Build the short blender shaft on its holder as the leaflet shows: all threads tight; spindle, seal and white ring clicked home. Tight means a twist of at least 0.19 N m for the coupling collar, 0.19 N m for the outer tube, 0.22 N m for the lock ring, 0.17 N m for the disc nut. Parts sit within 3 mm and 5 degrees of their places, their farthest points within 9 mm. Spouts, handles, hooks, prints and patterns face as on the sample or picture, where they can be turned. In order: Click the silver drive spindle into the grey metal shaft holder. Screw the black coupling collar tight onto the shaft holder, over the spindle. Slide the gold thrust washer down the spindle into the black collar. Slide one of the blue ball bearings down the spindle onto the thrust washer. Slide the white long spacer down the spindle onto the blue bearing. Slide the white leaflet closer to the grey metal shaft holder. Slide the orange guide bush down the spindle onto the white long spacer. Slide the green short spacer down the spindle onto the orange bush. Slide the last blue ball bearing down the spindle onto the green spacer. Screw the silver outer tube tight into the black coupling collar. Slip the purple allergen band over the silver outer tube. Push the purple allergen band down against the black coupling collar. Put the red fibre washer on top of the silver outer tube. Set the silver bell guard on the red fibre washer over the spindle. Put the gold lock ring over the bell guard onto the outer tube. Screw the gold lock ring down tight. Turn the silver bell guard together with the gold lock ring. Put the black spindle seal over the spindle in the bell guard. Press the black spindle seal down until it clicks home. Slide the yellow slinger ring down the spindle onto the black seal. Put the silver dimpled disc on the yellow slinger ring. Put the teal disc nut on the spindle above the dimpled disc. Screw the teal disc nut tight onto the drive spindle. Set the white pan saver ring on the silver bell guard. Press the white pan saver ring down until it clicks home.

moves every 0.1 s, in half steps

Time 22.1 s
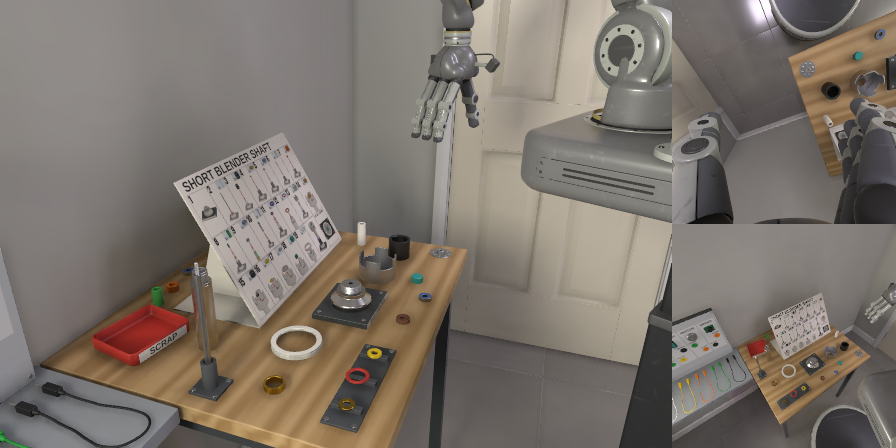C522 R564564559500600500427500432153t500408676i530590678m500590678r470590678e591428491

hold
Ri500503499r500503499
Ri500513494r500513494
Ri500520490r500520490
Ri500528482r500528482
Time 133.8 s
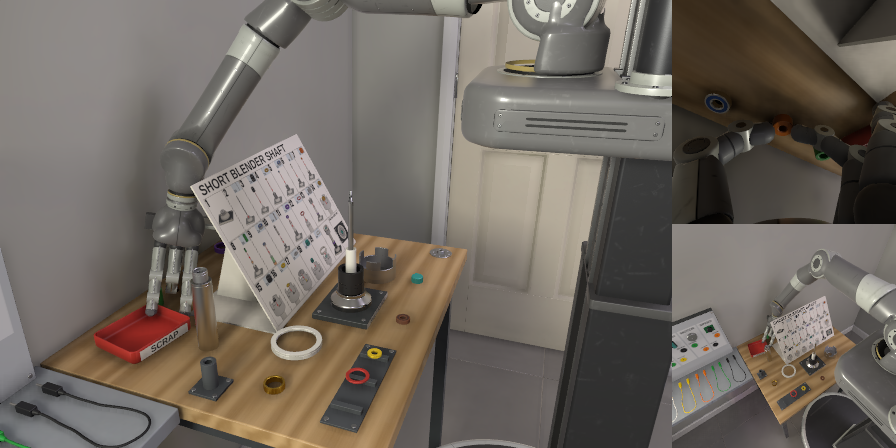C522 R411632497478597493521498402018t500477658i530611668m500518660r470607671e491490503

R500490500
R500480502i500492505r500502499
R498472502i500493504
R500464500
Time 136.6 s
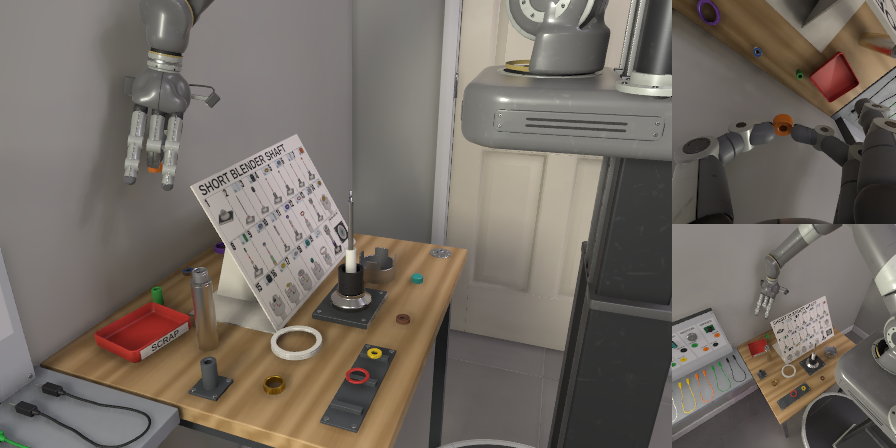C522 R411566497478597494521498402018t500477658i530595676m500518660r470607671e508444502

R498452500
R504456500
R518464498
R536476495500502500500
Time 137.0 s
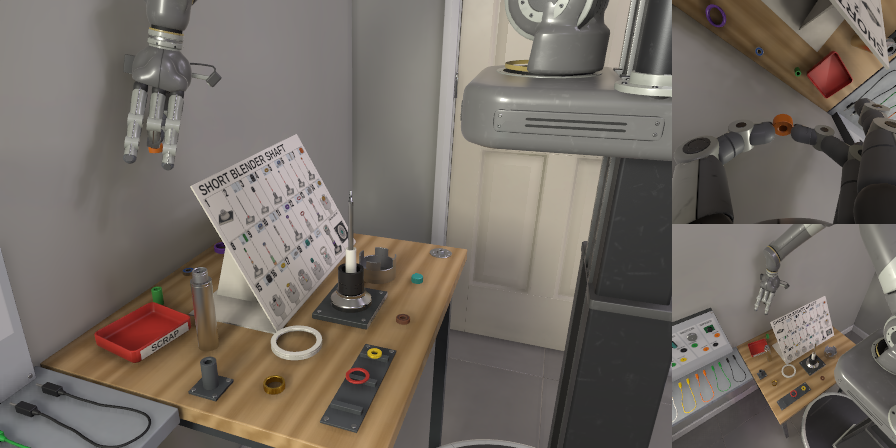C522 R414557497478597494521499402018t500477658i530595676m500518660r470607671e512438501

R563492488500518500500
R591506484500536500500
R603510481500548500500
R605508481498558498500
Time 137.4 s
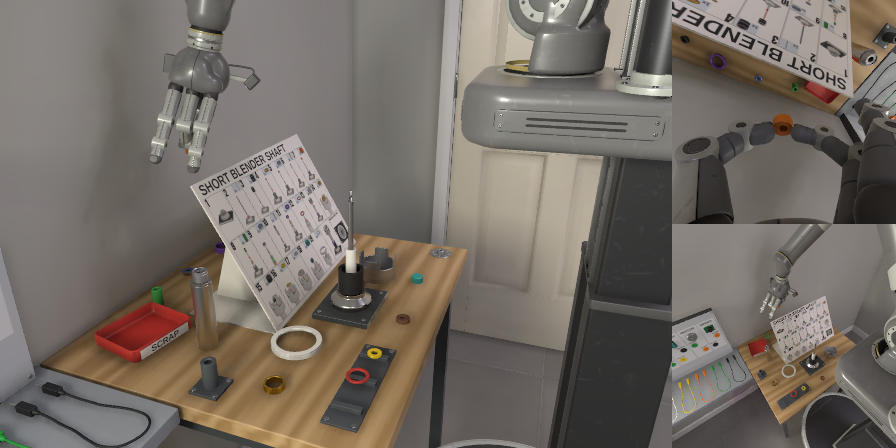C522 R433558494477597501491498400018t500477658i530595676m500518660r470607671e521426494

R603508479498564498500
R603508479500568498500
R602510477500568498500
R602512477500566498500
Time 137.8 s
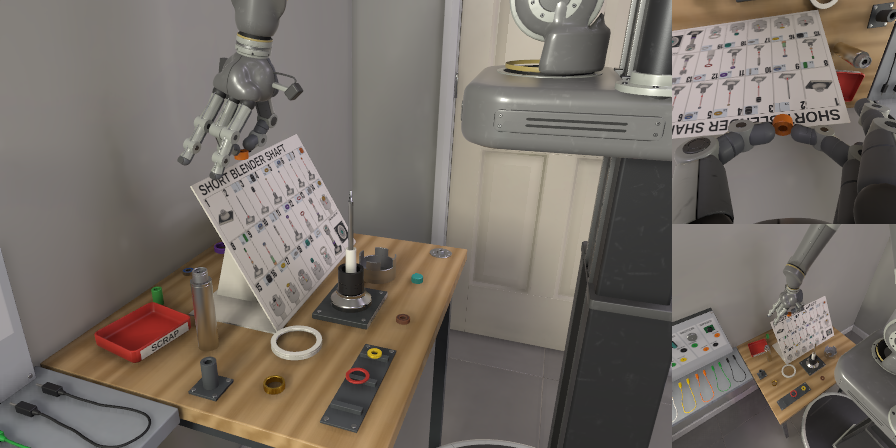C522 R456560490479597511443497418018t500477658i530595676m500518660r470607671e528415477

R603514479502558498500
R601514481502548498500
R595512482500536498500
R585510485500524498500
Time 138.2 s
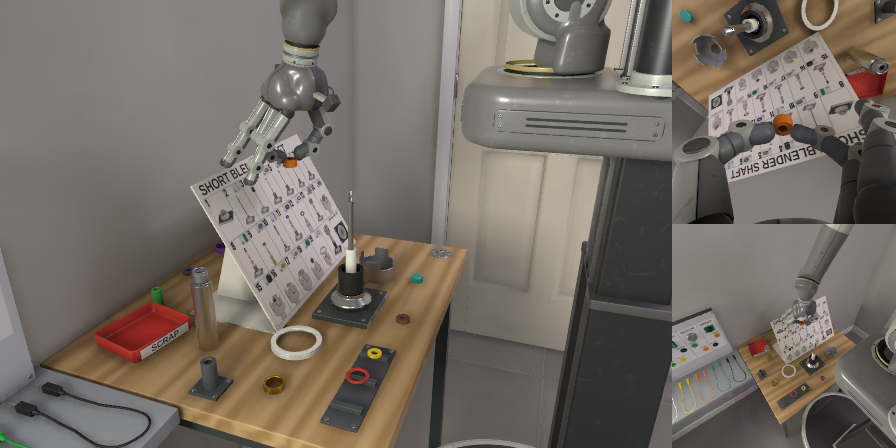C522 R478563486484597517419497441018t500477658i530595676m500518660r470607671e535409464

R561506489500514498500
R538502493500508498500
R516500497
R504500500
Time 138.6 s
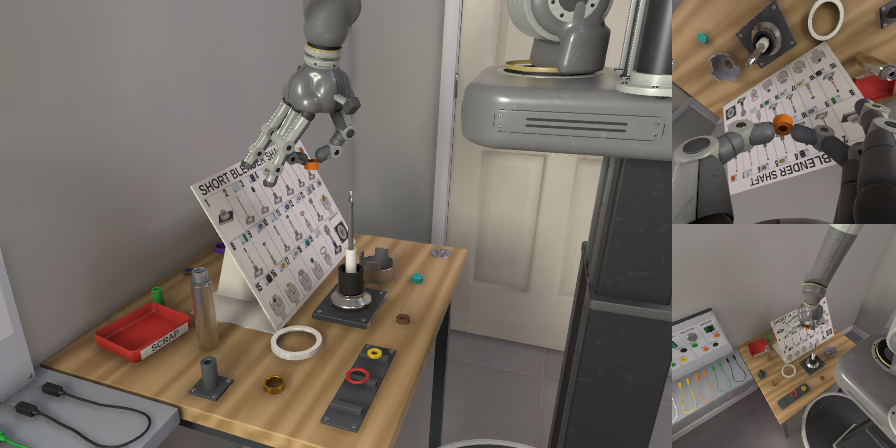C522 R485563485486597518416498445018t500477658i530595676m500518660r470607671e538408461

hold
hold
B499500500
B490500500
B476500500
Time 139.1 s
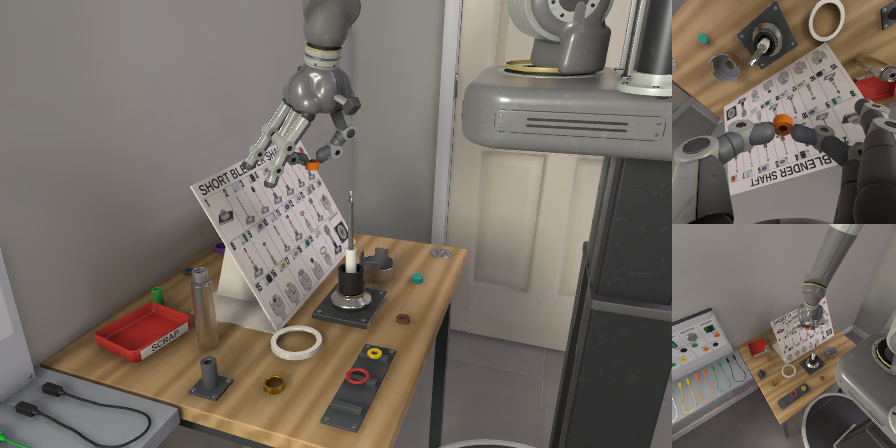C522 R486564484486598518416498445018t500477658i530595676m500518660r470607671e539408461

B463500500
B459500500
B466500499
B481500499
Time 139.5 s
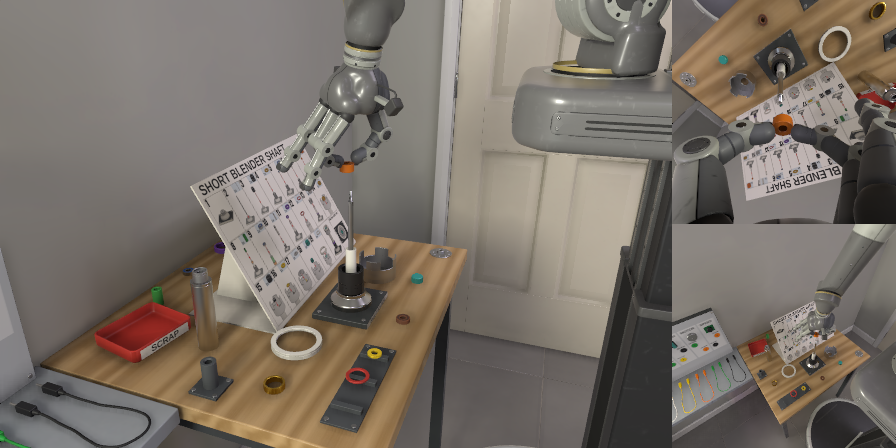C522 R503563478486597518416498445018t500477658i530595676m500518660r470607671e554408455

hold
hold
hold
hold
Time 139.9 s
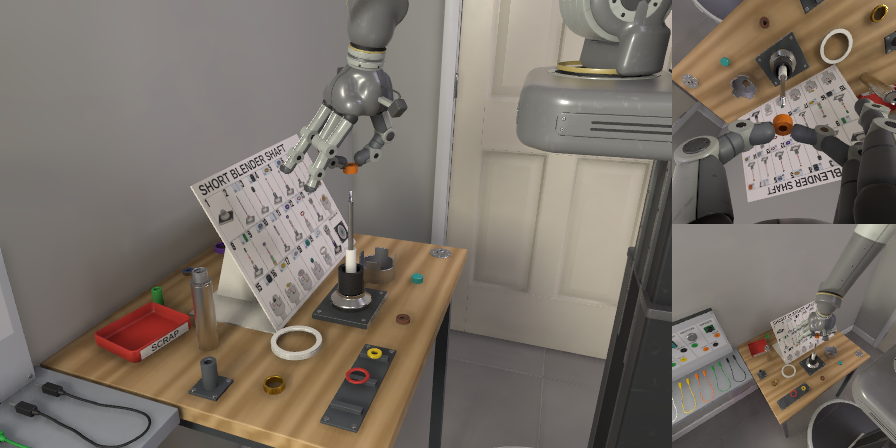C522 R503563478486597518416498445018t500477658i530595676m500518660r470607671e556408455

hold
hold
R498502500
R500512500
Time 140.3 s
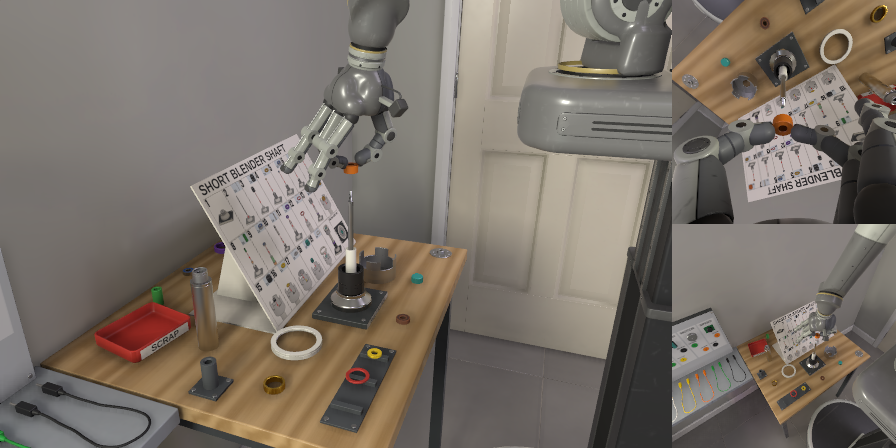C522 R503564478486597518416498445018t500477658i530595676m500518660r470607671e555408454

R500524500
R498532500t500505497m500494498
R498530500
R500516500
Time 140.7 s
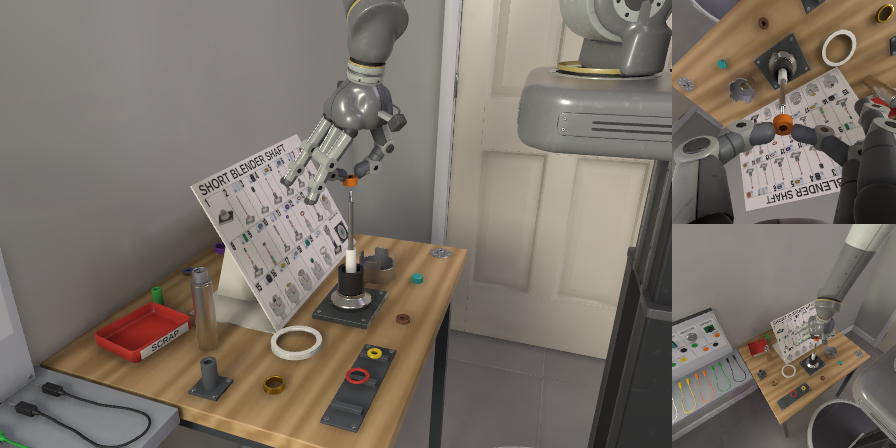C522 R503570478486597518416498445018t500478657i530595676m500519660r470607671e548411453

R500504500
hold
hold
R502504502496500504500
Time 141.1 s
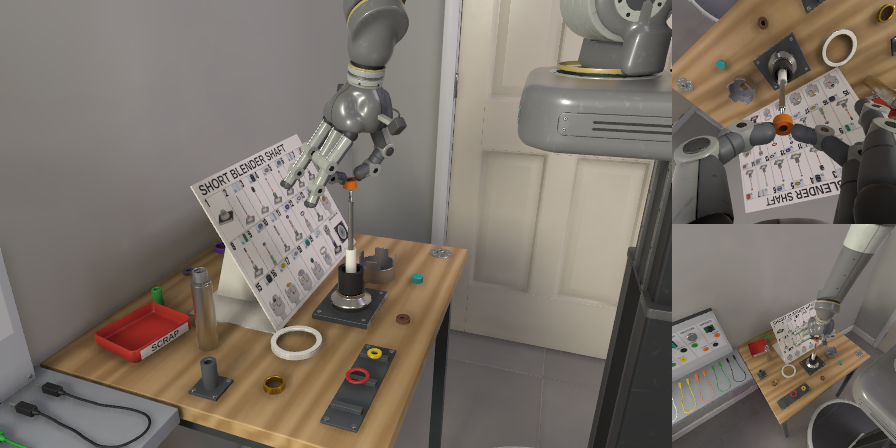C522 R503570478486597518416498445018t500478657i530595676m500519661r470607671e548412452

R504508502491500511500
R504518502491500509500
R504526502494500505500
R500526500498500502500
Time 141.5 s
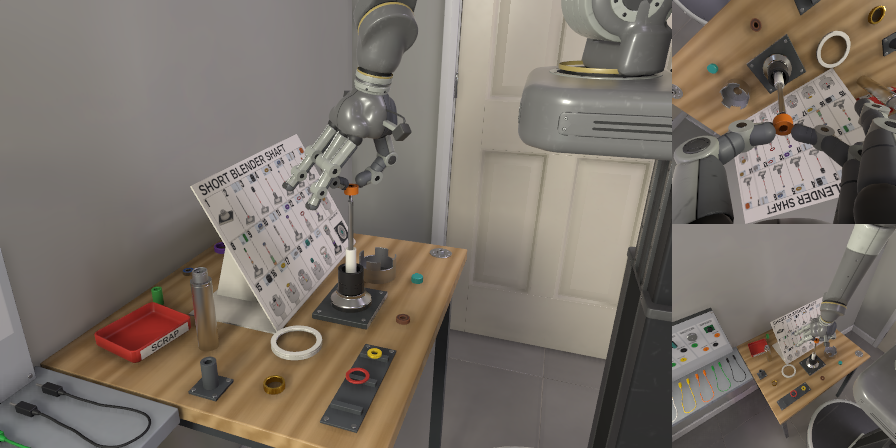C522 R503574478481597512417490446018t500478657i530595676m500519661r470607671e545413456

R500522500
R500522500
R502526500
R500534498504500504500
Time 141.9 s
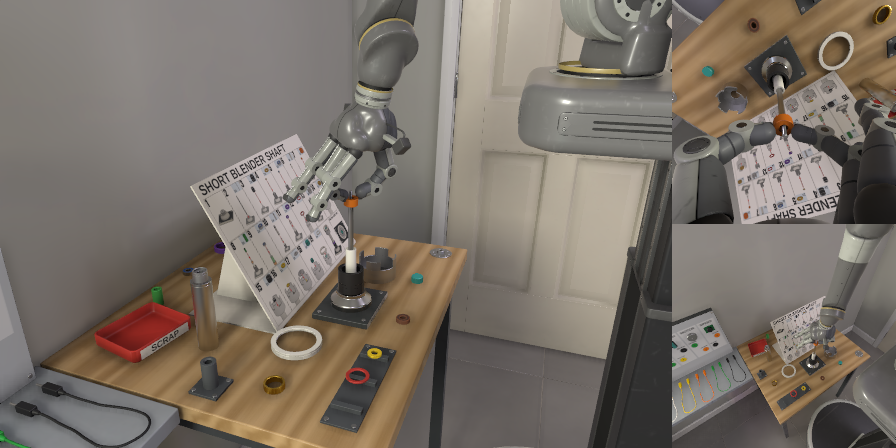C522 R503580478480597512417490446018t500478657i530595676m500519661r470607671e538417453

R502540498511500507500e445544424
R502542496515500509500e444554411
R502544496519500510500
R502546498523500514500e447584380
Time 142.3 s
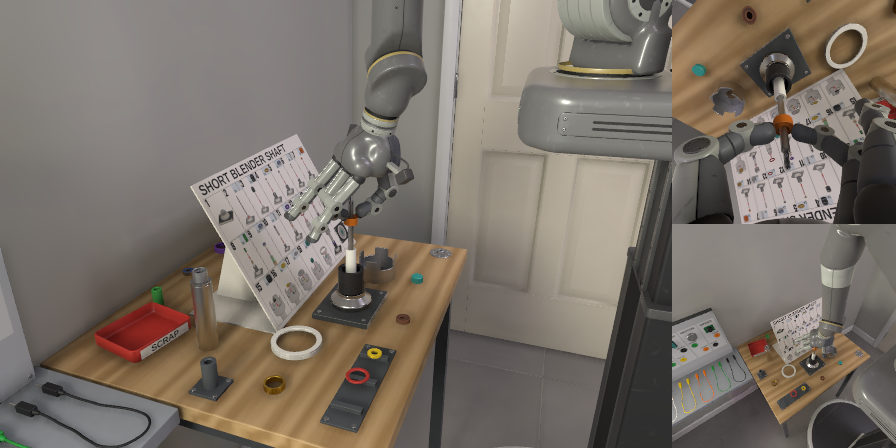C522 R503589478475594521417490445018t500478657i530595676m500519661r470607671e526429435

R502548498525500516500e456594381
R502546498523500516500e468604380
R502538500519498512500e481592401
R502524500513498507500
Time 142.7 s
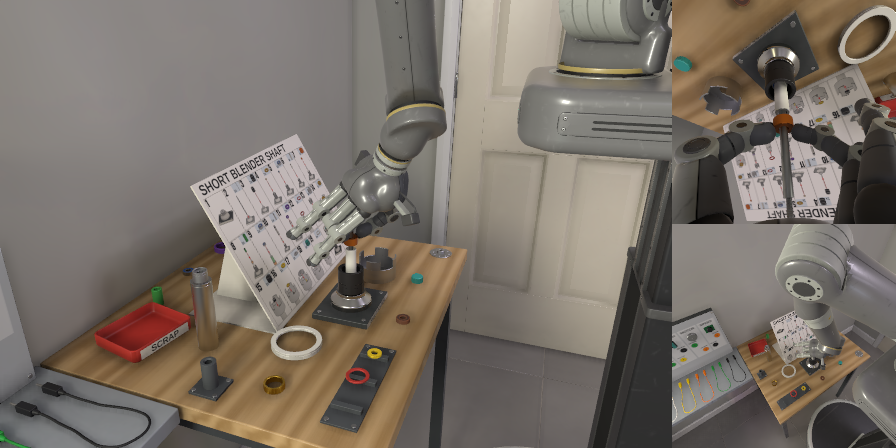C522 R503598478465586536418491443018t500478657i530595676m500519661r470607671e519449412

R502514500
hold
hold
hold
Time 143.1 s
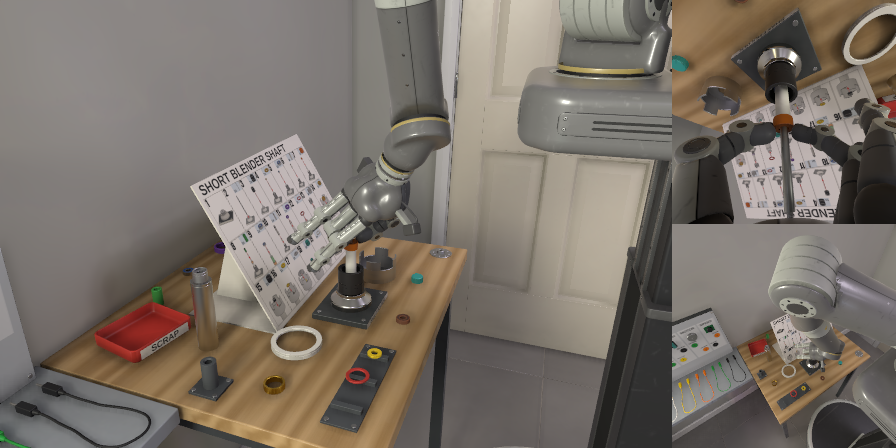C522 R503600478464585538418491443018t500478657i530595676m500519661r470607671e519453409

Rt500502499m500496498
Rt500501500m500499500
Rt500499500m500501500
Rt500497500m500503500
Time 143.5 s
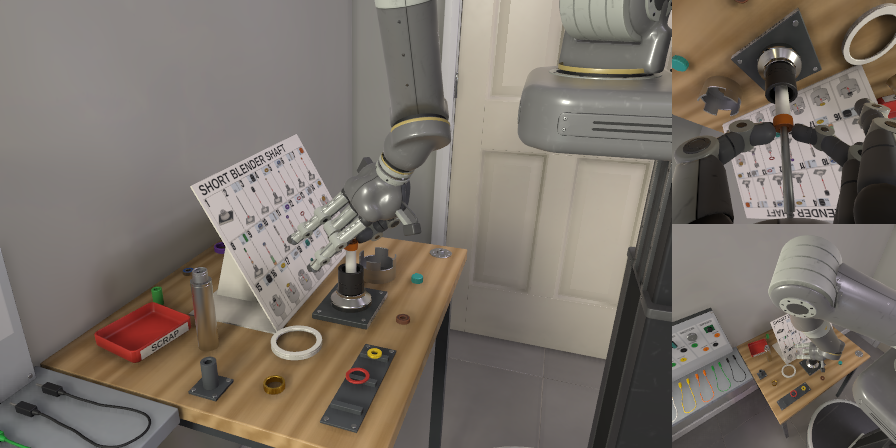C522 R503600478464585538419491443018t500478657i530595676m500519661r470607671e519453409

Rt500495500m500505500
Rt500494500i500512493m500507499r500507495
Ri500517491
Ri500523485r500513490
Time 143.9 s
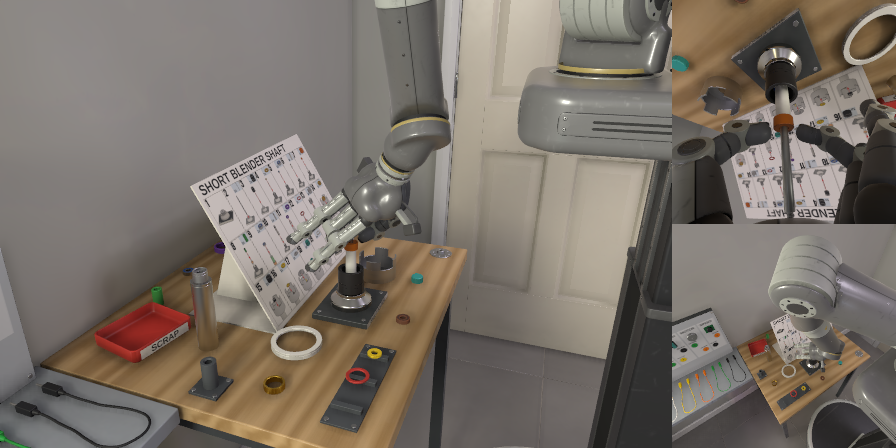C522 R503600478464585538419491443029t500473657i530604672m500525660r470611668e519453409

Rt500499501i500517488m500501500r500510492
Ri500512490r500506495
R502496498i500508494r500505496
R505488492498500500500r500508493
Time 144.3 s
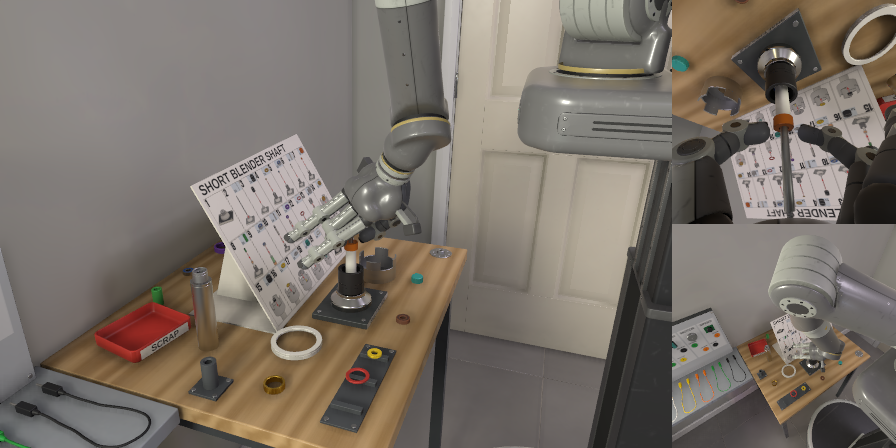C522 R504600478464585538419491443032t500472658i530622659m500526660r470617664e519452408

R500482496496500496500t500502499m500498499r500507493
R482480520491496493500t500506498i500497503m500492497r500502498
R461474541487490491500t500502499i500499500m500497499r500502498
R448464551485486489500t500506498i500497502m500490496r500501499
